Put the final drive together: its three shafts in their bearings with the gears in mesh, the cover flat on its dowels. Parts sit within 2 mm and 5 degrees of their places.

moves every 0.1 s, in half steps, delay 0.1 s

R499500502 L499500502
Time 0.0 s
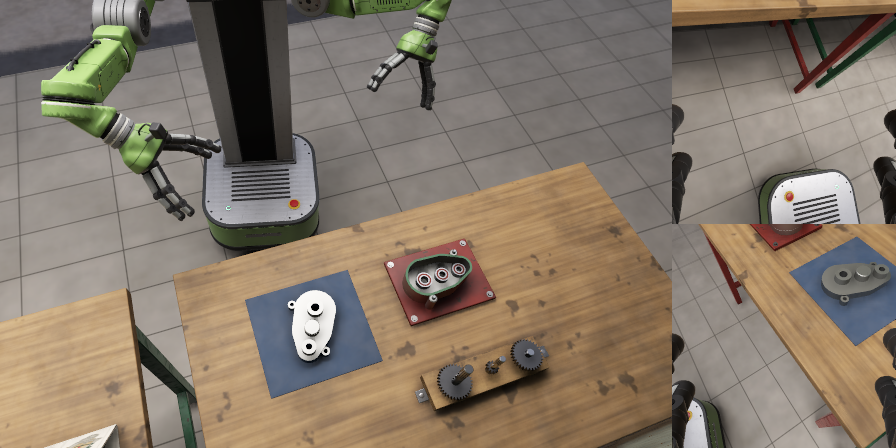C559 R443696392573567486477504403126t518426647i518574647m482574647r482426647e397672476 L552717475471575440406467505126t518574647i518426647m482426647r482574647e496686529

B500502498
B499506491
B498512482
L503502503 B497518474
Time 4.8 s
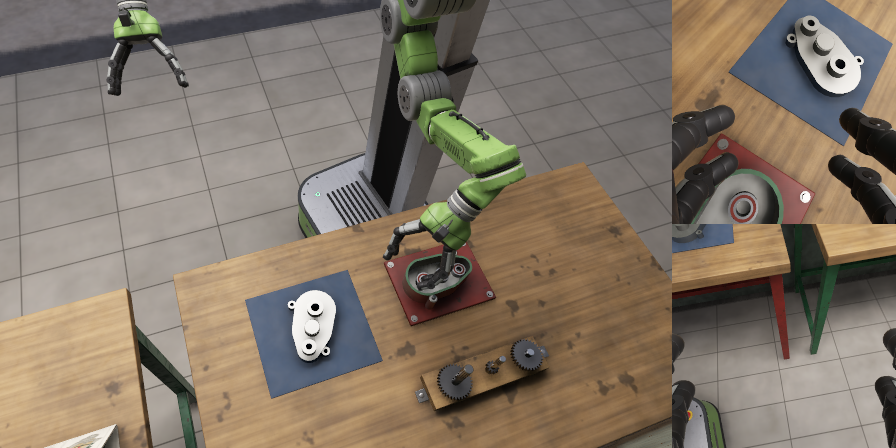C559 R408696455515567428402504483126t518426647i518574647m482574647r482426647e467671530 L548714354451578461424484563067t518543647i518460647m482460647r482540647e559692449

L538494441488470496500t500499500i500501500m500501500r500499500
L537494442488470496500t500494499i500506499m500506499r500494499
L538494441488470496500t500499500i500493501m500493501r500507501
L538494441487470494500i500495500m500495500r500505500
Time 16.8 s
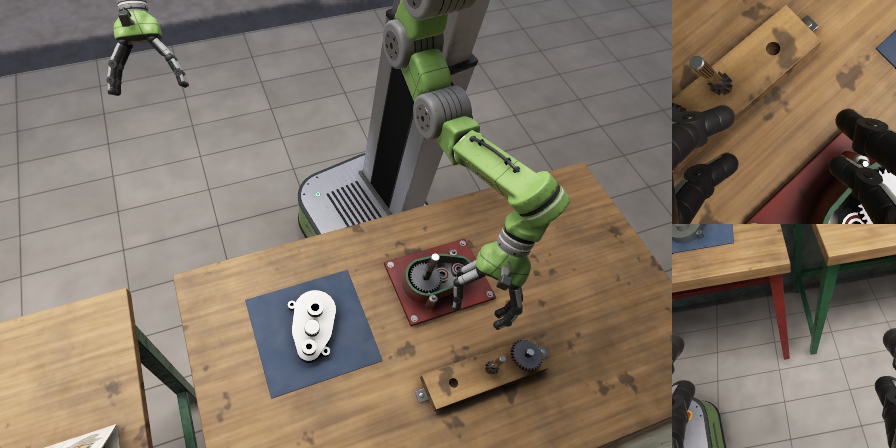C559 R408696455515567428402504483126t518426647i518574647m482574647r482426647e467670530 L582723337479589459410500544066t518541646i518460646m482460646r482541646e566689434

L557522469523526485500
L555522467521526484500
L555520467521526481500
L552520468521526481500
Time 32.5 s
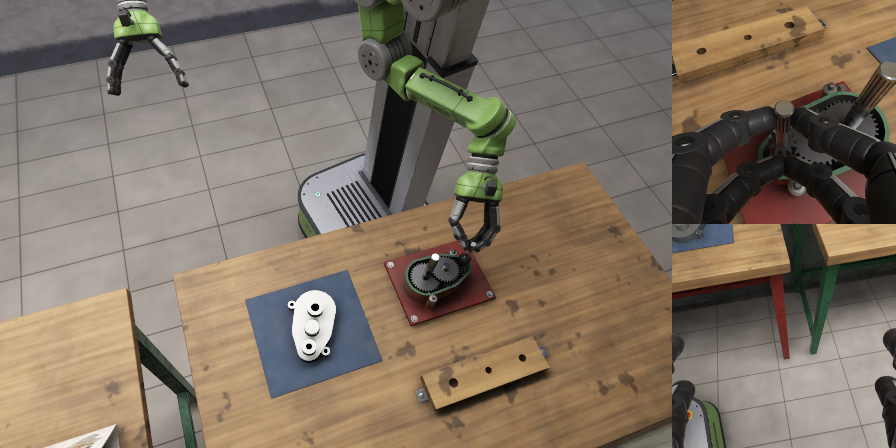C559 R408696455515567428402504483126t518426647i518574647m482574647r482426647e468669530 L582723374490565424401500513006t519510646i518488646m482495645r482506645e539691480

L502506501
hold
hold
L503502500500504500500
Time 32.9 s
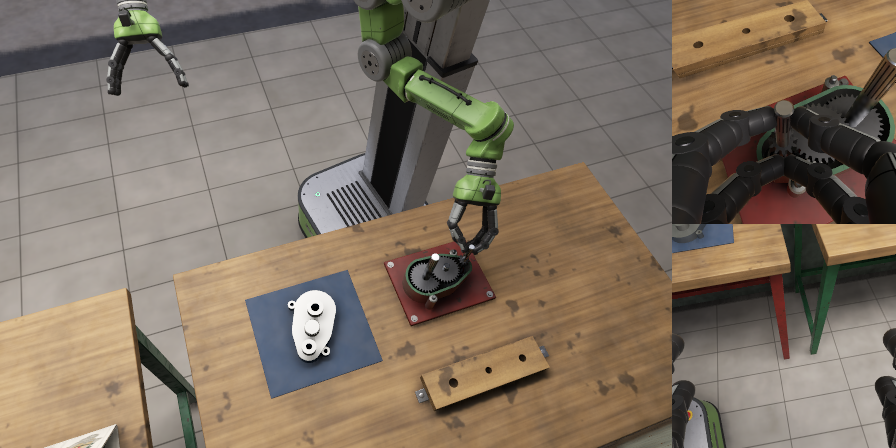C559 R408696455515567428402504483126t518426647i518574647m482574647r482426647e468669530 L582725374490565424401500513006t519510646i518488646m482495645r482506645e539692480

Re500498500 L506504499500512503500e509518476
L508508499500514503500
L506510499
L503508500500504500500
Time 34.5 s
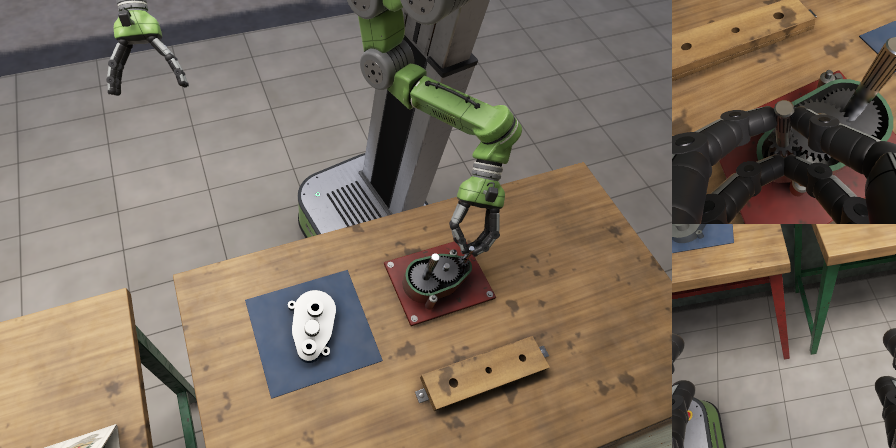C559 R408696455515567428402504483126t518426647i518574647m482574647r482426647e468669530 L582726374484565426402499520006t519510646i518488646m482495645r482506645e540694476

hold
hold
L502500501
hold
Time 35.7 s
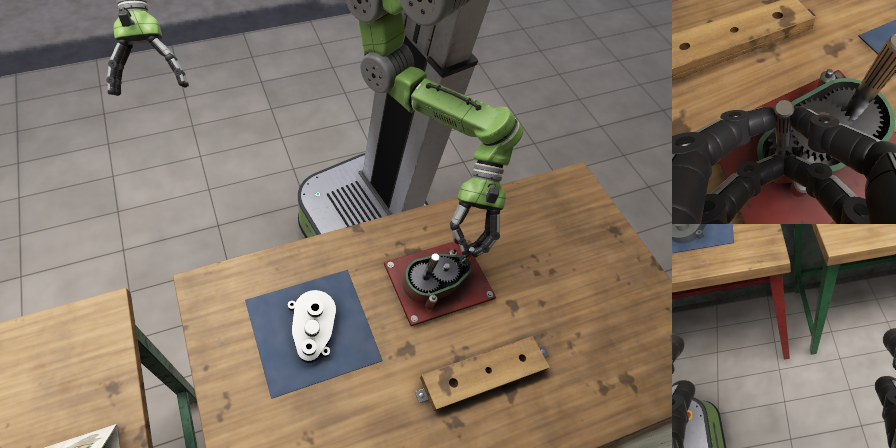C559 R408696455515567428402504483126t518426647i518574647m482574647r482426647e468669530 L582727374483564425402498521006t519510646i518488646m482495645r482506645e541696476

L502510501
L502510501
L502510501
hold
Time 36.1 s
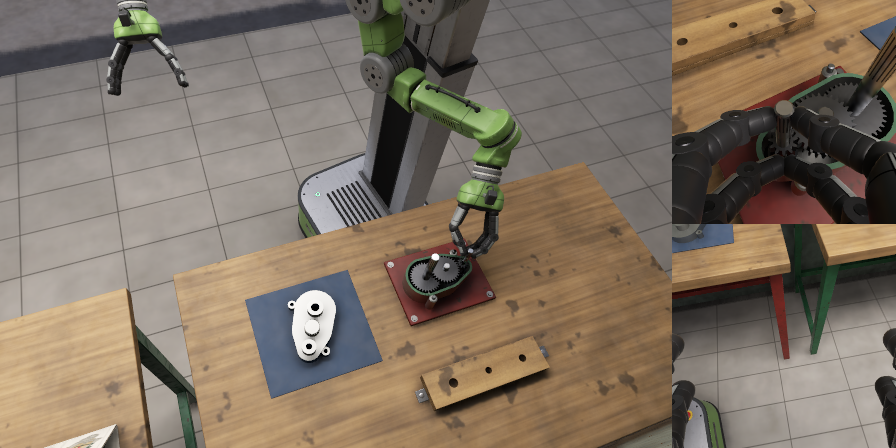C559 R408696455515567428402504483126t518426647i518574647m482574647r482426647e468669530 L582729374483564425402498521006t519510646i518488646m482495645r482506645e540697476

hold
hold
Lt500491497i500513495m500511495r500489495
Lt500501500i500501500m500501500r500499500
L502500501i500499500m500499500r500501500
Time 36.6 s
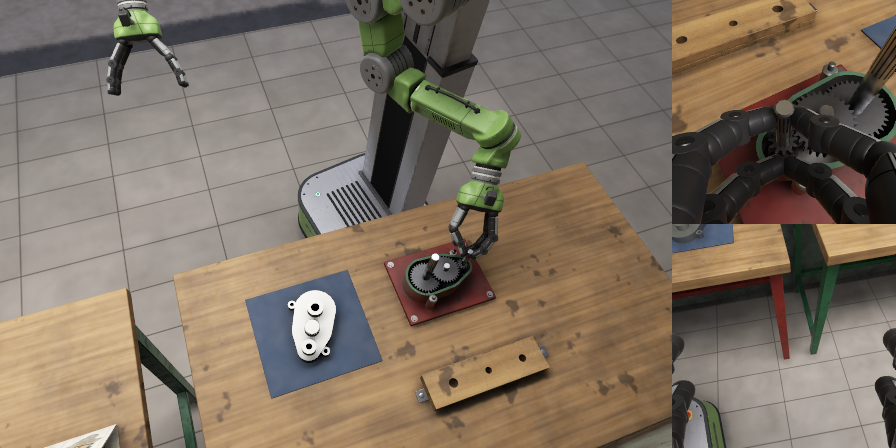C559 R408696455515567428402504483126t518426647i518574647m482574647r482426647e468669530 L583730374483564425402499521007t519511646i518488646m482495645r482506645e540697476

Lt500501500i500498500m500499500r500501500
Lt500501499i500498499m500498499r500502499
Lt500502499i500498499m500498499r500502499
Lt500508500i500493500m500489500r500510500
Lm500489501r500511501
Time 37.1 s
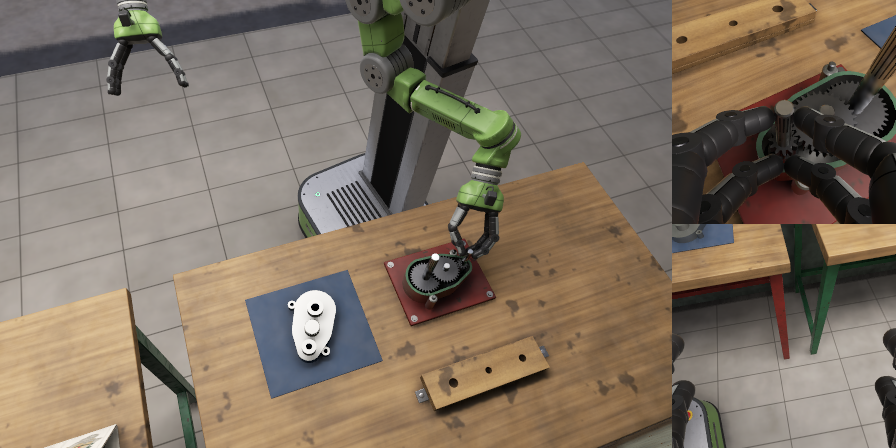C559 R408696455515567428402504483126t518426647i518574647m482574647r482426647e468669530 L583730374483564425402498521012t519514646i518486646m482492645r482509645e540697476

Lt500504500i500496500m500490501
L500500500m500495501r500504501
Re500498500 L500494500t500505500i500495500m500493500r500507500e501508498
L502484501t500511500i500489500m500488500r500512500e503508497
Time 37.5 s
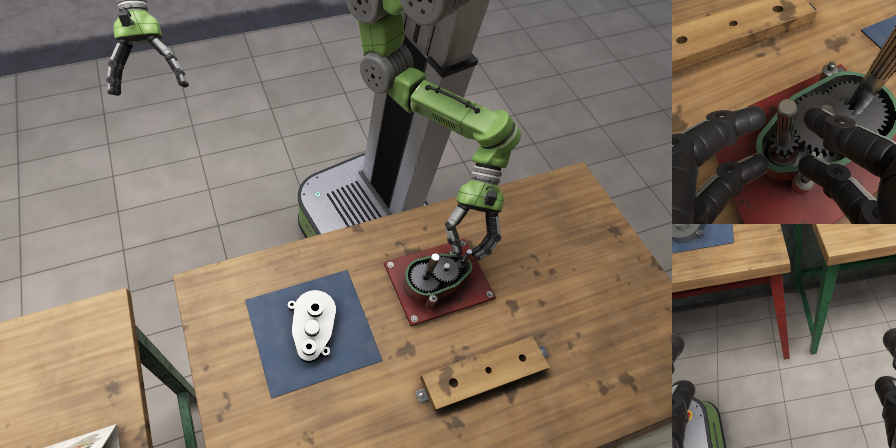C559 R408696455515567428402504483126t518426647i518574647m482574647r482426647e468669530 L583730374483564425402498521024t519520646i518480646m482481646r482519646e540697476

L502466501t500515500i500485500m500484500r500516500
L501446498t500517500i500482500m500482500r500518500
L498434499501502498500t500517500i500482500m500481500r500519500
L496426499503506500500t500518500i500481500m500481500r500519500
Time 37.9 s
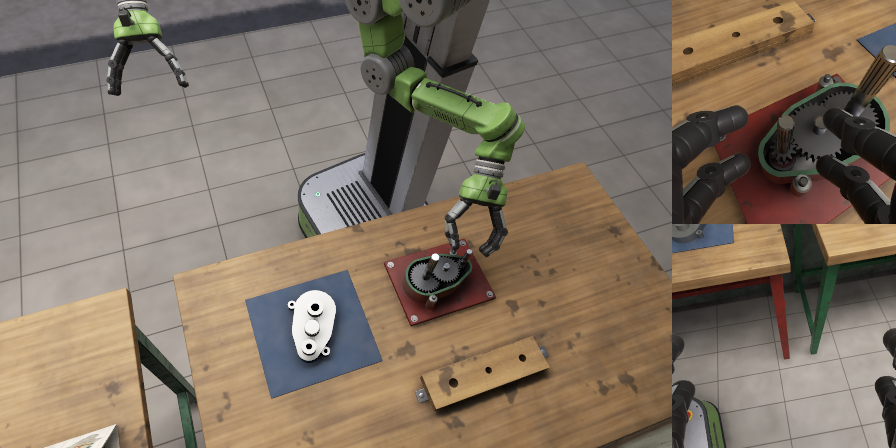C559 R408696455515567428402504483126t518426647i518574647m482574647r482426647e468669530 L583723374483564425402499521054t519536646i518466646m482466647r482534646e541697475

L488438496504516501500t500517500i500482500m500481500r500519500
L479460488507528498500t500513500i500486500m500486500r500514500
L468484482509540495500
L458504476512552495500
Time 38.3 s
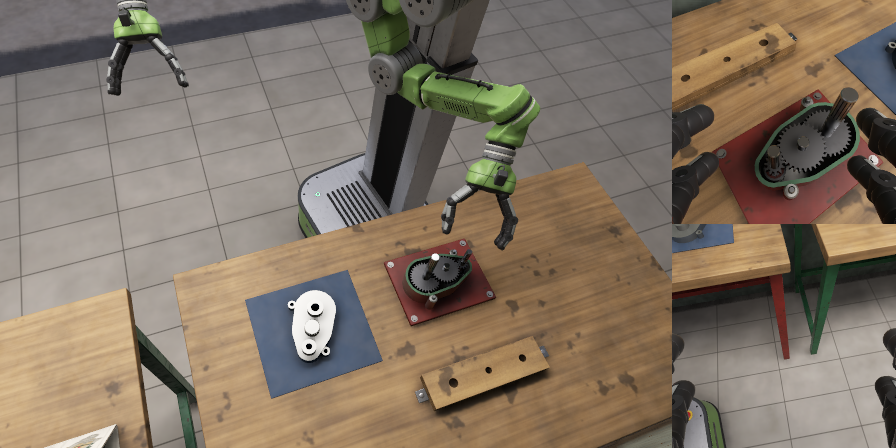C559 R408696455515567428402504483126t518426647i518574647m482574647r482426647e468669530 L579710373476567430405499531097t519557647i518444647m482443647r482557647e546693471

L451516475514560493500
L447520473513562490500i500499500
L447520473512560489500
L446520474510560488500
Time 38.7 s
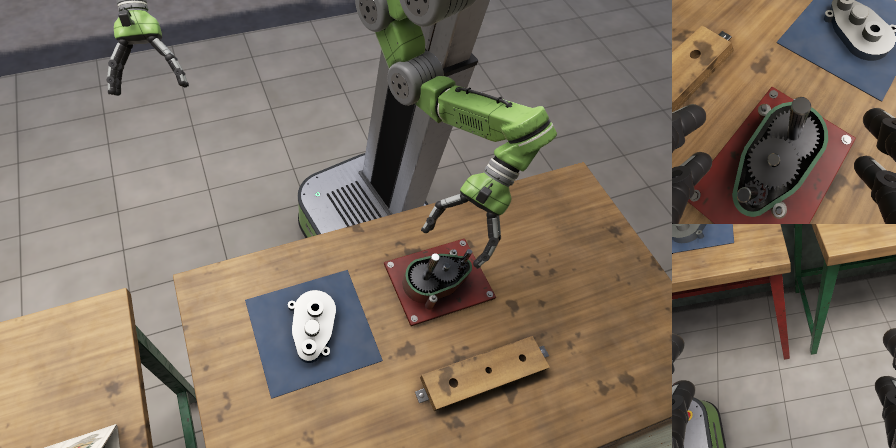C559 R408696455515567428402504483126t518426647i518574647m482574647r482426647e468669530 L569713368455575451425500567104t519560647i518440647m482440647r482560647e556690459

L446522474510560485500
L445520473508562484500
L445520473505560484500
L443520474503560484500
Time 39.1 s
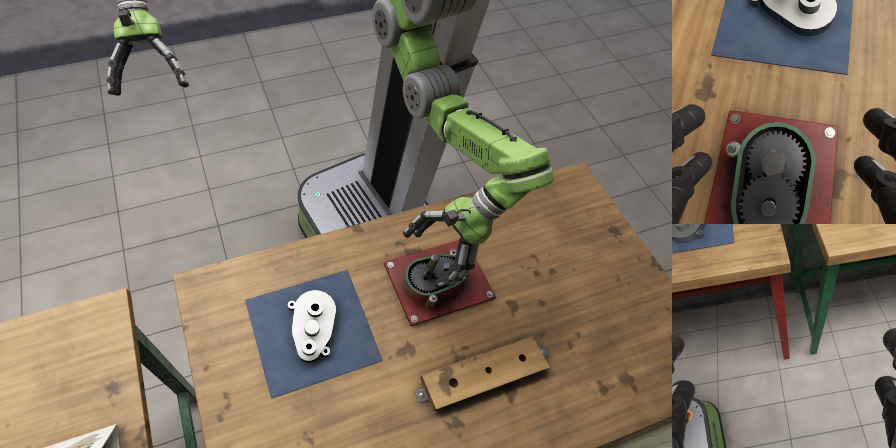C559 R408696455515567428402504483126t518426647i518574647m482574647r482426647e468669530 L557717363448583479462500592104t519560647i518440647m482440647r482560647e562686445

L442520473501560483500
L442520473498560483500
L443520474498560483500
L442522476495560483500e473480444
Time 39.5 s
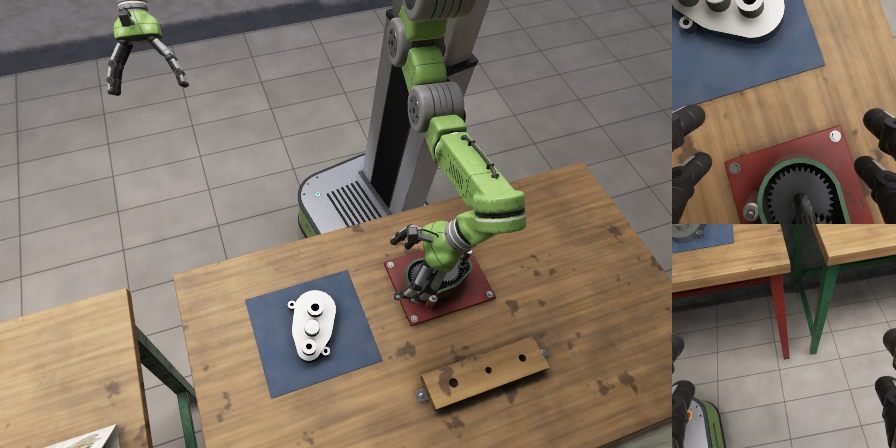C559 R408696455515567428402504483126t518426647i518574647m482574647r482426647e468669530 L546721358453588500500500600104t519560647i518440647m482440647r482560647e561683430

L442520476493560484500e467478452
L441520478490558484500e463484457
Re500500500 L441522478490558484500e460500460
L442522479489560486500
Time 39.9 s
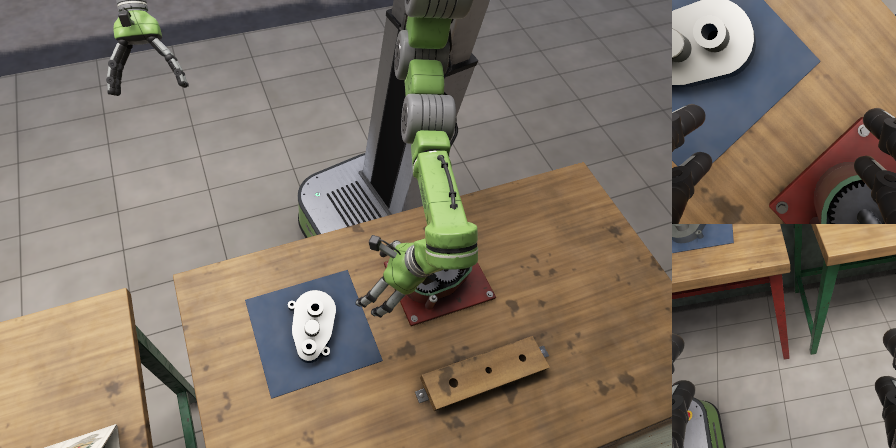C559 R408696455515567428402504483126t518426647i518574647m482574647r482426647e468668530 L532727352470594517548500587104t519560647i518440647m482440647r482560647e554678418

L444520477486560489500
L442518476485560490500
L442520479482560490500
L442520479481560492500
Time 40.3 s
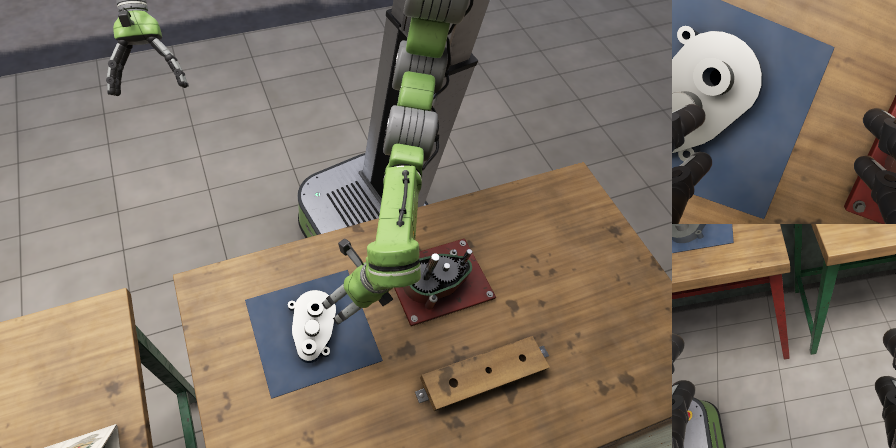C559 R408696455515567428402504483126t518426647i518574647m482574647r482426647e468668530 L520731347487597518582500558104t519560647i518440647m482440647r482560647e545680410

L441522480481560495500
L444522480483558496500
L450520482481554498500
L454516483483550499500
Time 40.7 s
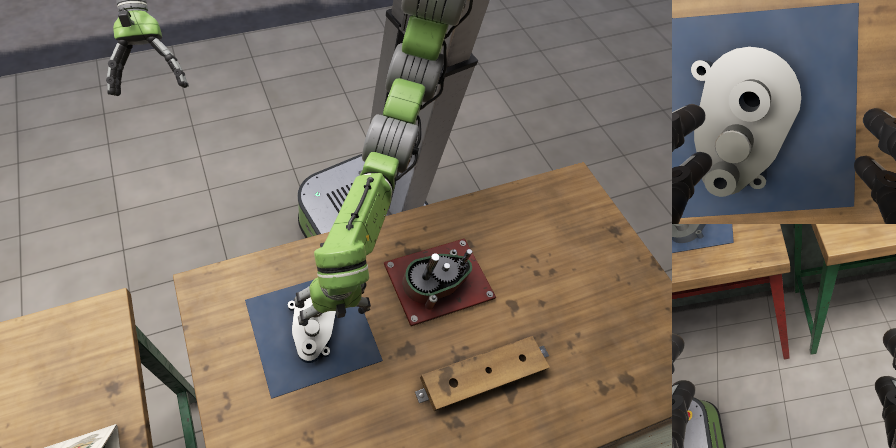C559 R408696455515567428402504483126t518426647i518574647m482574647r482426647e468668530 L508736342499600510599500517104t519560647i518440647m482440647r482560647e536685408

L466512488486538501500
L479510494490524502500
L491506498
L497502500499504502500
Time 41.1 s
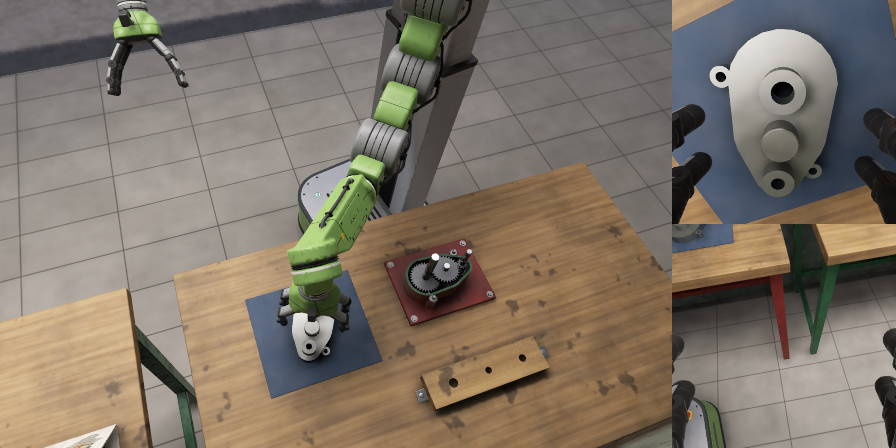C559 R408696455515567428402504483126t518426647i518574647m482574647r482426647e468668530 L501739339500600501599500488104t519560647i518440647m482440647r482560647e532688408

hold
hold
Re500490500 L503506503e502492504
L503514503e503494505
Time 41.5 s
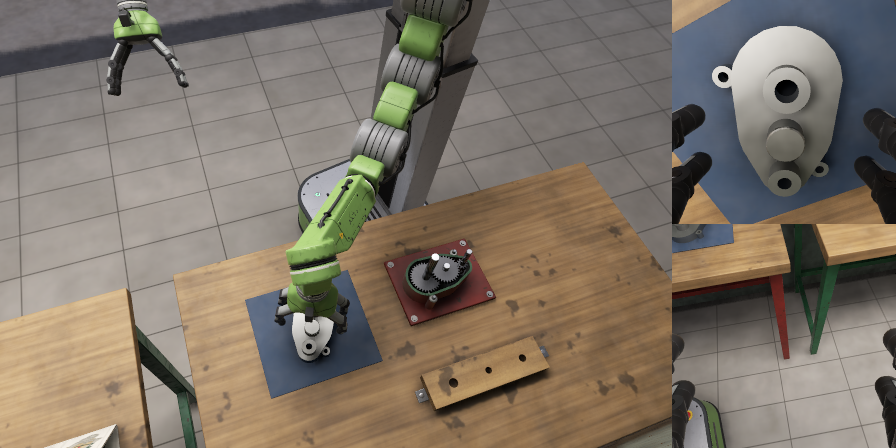C559 R408696455515567428402504483126t518426647i518574647m482574647r482426647e468668530 L500739339500600500599500486104t519560647i518440647m482440647r482560647e532688408

Re500494500 L502526501e500506503
L502536501500498500500
L500536500
L502534501t500497500i500502500m500502500r500498500
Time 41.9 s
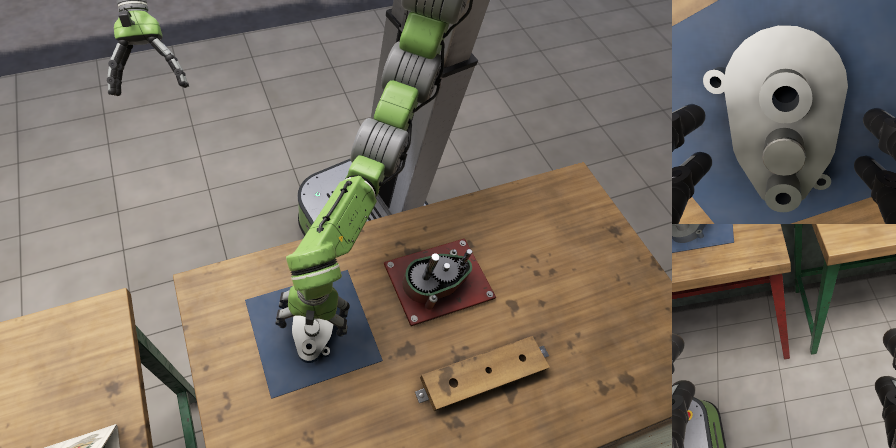C559 R408696455515567428402504483126t518426647i518574647m482574647r482426647e468667530 L500744339500600500599500487104t519560647i518440647m482440647r482560647e532689409

L503524503t500491500i500508500m500507500r500492500
L502512501t500488500i500512500m500511500r500488500
Li500512500m500511500r500488500
Lt500495500i500512500m500511500r500489500
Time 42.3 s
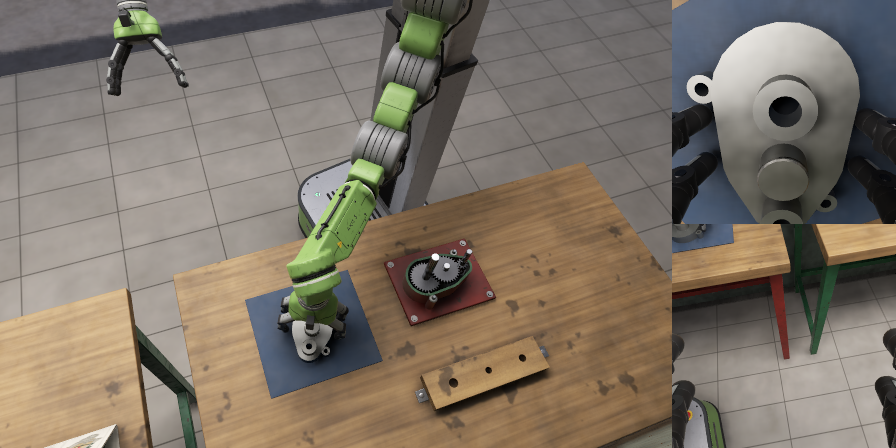C559 R408696455515567428402504483126t518426647i518574647m482574647r482426647e468667530 L500749339500600500599500487089t519552647i518447647m482446647r482553647e532690409

L502500501t500500501i500508500r500492500
Lt500485500i500529497m500526497r500472497
Lt500470496i500547489m500544490r500454489
Lt500466495i500551486m500548487r500449486
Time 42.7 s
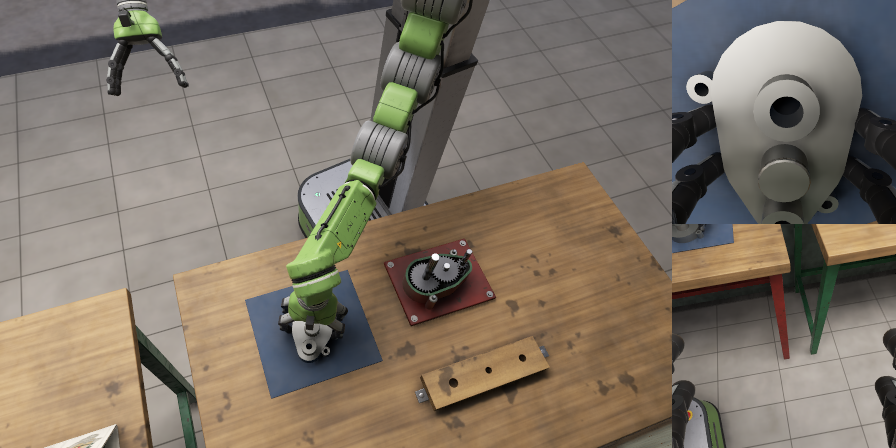C559 R408696455515567428402504483126t518426647i518574647m482574647r482426647e468667530 L500750339500600500599500487083t519550647i518452647m482453647r482548647e532690409

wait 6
L503498503
hold
hold
hold
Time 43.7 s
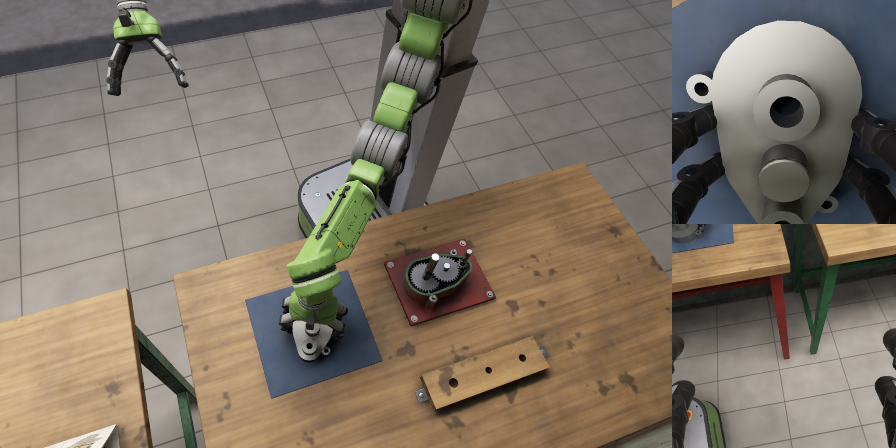C559 R408696455515567428402504483126t518426647i518574647m482574647r482426647e468667530 L500750339500600500599500487081t519549647i518452647m482454647r482547647e532690409

R502494501e500496500 L502494501e499494502
R502482501e500484500 L502480501e499482502
R503466503e498472499 L500462500e499470502
R502460504e498466499 L500456503e499466502
R502462504e498466499 L500458503e500466500
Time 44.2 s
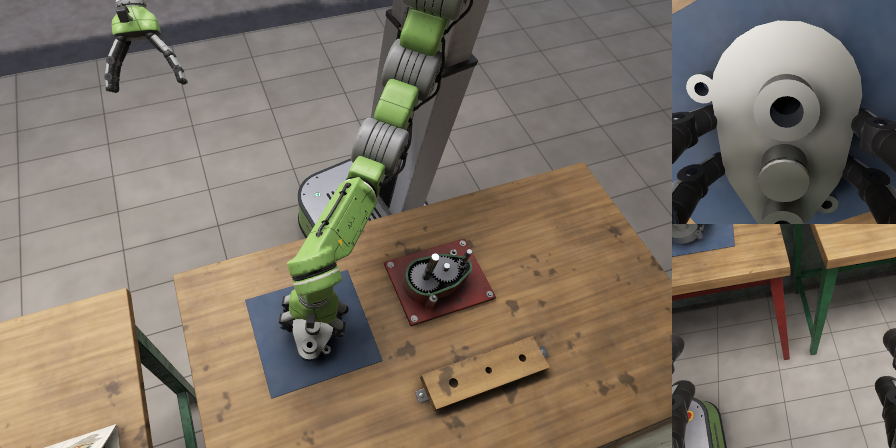C559 R408694455515567428402504483126t518426647i518574647m482574647r482426647e468664530 L500747339500600500599500487081t519549647i518452647m482454647r482547647e532687409

R500466503e498468499 L500464503e499466502
R502470501e498468499 L502468501e498468499
R502472501e500470500 L502470501e500470500
R503480503e503474500 L502478501e499472502
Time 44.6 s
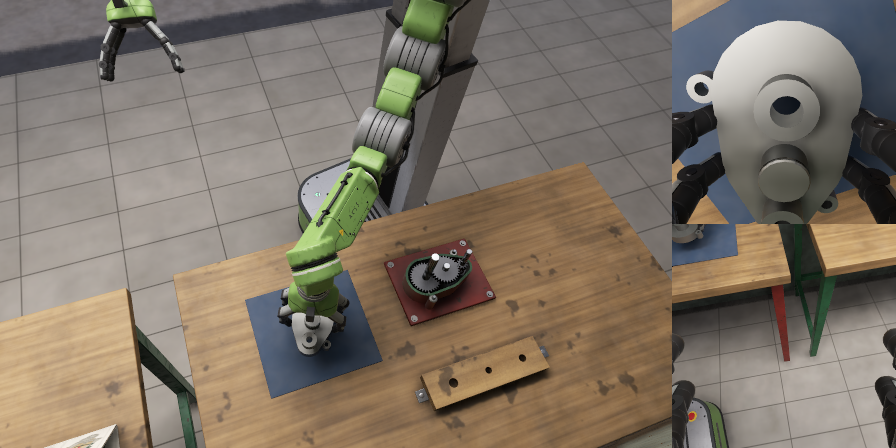C559 R408685455515567428402504483126t518426647i518574647m482574647r482426647e468657530 L500738339500600500599500487081t519549647i518452647m482454647r482547647e532680409

Re502484501 Le500482503
hold
R500502503
hold
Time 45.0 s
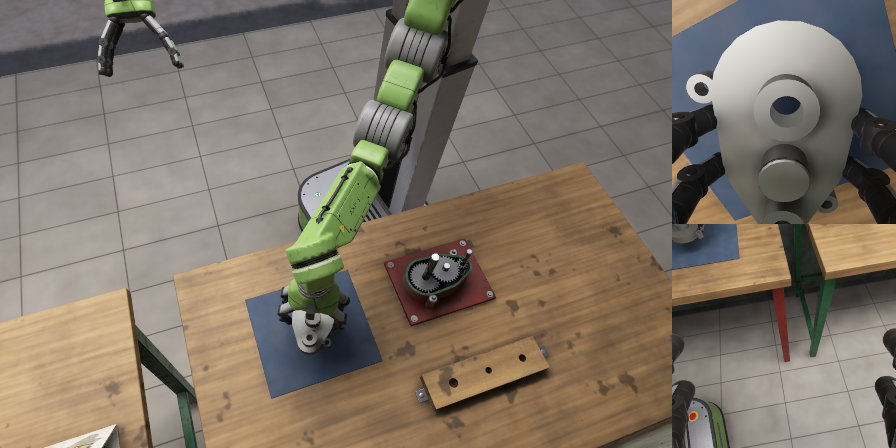C559 R408682455515567428402504483126t518426647i518574647m482574647r482426647e468653530 L500736339500600500599500487081t519549647i518452647m482454647r482547647e532677409

hold
L503492503498498499500
L507486504498496499500
L518478510500486500500
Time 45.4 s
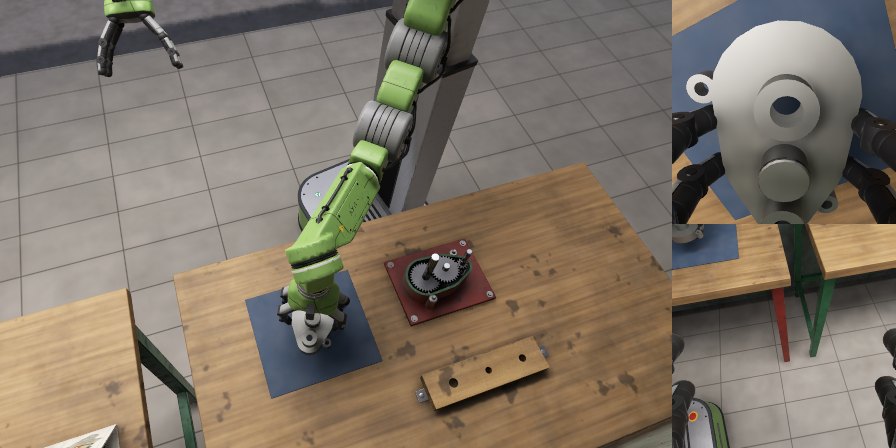C559 R408682455515567428402504483126t518426647i518574647m482574647r482426647e468653530 L500736339500600500599500488081t519549647i518452647m482454647r482547647e532677409

L531470515500474500500
L549462519500462500500
L562460525500450500500
L570460529502442501500
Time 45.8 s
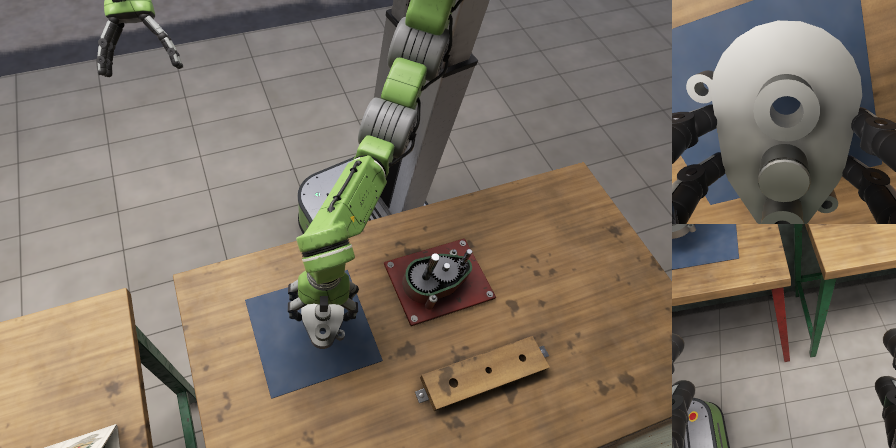C559 R408683455516567428402504483126t518426647i518574647m482574647r482426647e468653530 L506730341500600499600500505081t519549647i518452647m482454647r482547647e536677412

L571460530502438501500
L574462530500438500500
L574462530501438498500
L573462531503438500500e531486528
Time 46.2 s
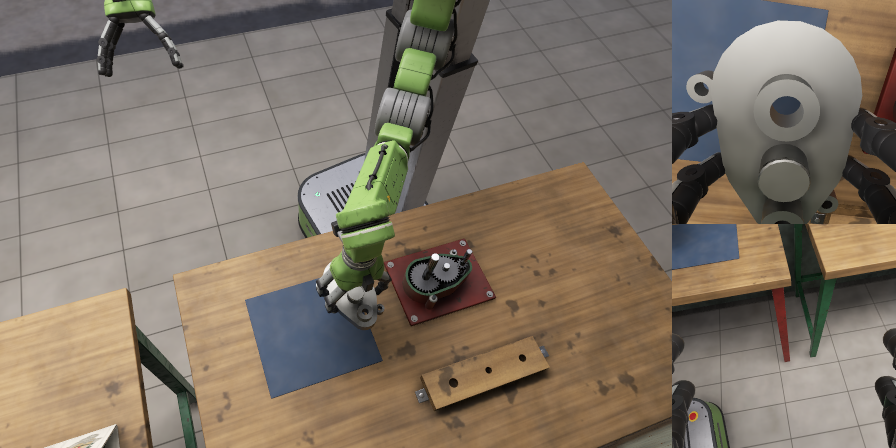C559 R408682455516567428402504483126t518426647i518574647m482574647r482426647e468653530 L521722347500600499588501547081t519549647i518452647m482454647r482547647e543677420

Re500498500 L574462530503438500500e528486528
L574462530501438498500
L574462530501440498500
L576462531502438501500
